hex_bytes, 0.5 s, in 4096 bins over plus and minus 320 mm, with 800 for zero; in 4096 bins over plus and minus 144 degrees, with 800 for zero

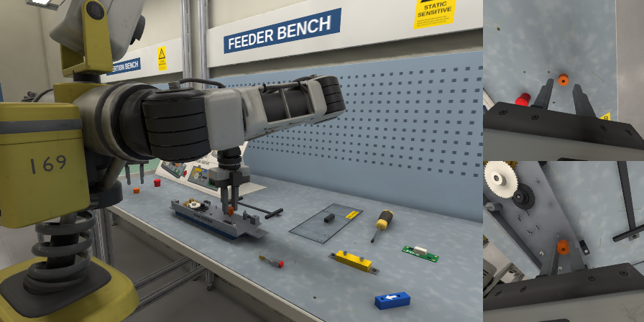R -34 289 746, 0 100 0, 84 0 55, 20. L -428 293 1045, 0 100 0, -95 0 -31, 38. Base. Camera 343, 0 20 98, 100 0 0

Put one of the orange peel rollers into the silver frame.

8007FF8357FC805800FF0800800800800800800A6F800800800
